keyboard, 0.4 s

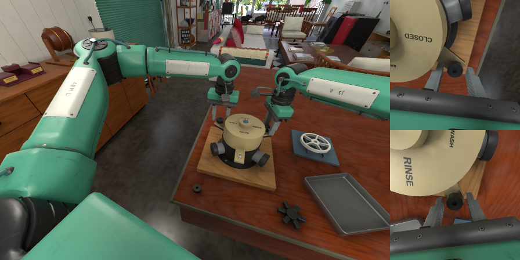R 292 398 456, -1 100 0, -1 0 100, 42. L 106 389 511, 1 100 0, -96 1 29, 42. Base. Camera 557, 0 67 75, 100 0 0

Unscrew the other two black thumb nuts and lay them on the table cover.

L> f8
